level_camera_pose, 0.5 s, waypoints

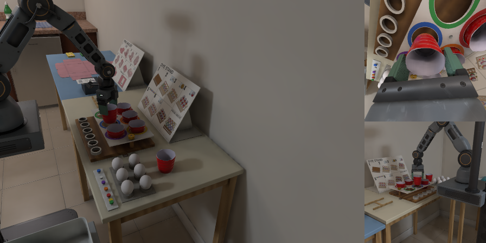R -309 564 1086, 1 100 0, 28 0 96, 74. Base. Camera 705, 3 49 87, 100 -6 0
R423641521501600500528500596074 B500500500

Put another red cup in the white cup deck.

R423650522501600500528500596071
